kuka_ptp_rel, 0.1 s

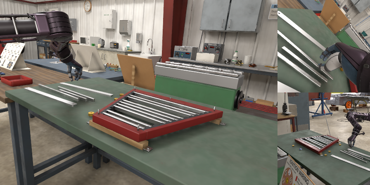R joints 102 27 -113 95 61 -59 79, 582 -46 104, 0 0 -100, 100 5 0, 16, tips 12 25 105, 20 53 105, 5 53 105, -8 34 55, -18 33 50. Torso joints 652. Base. Camera -43 -928 335, 79 56 -27, 59 -80 7

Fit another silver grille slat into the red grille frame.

PTP_REL {A1 -0.92, A2 -0.71, A3 -0.96, A4 -0.53, A5 -1.10, A6 0.71, A7 1.43}
GRIP(16.0)
SET_torso({t1 -1.5})
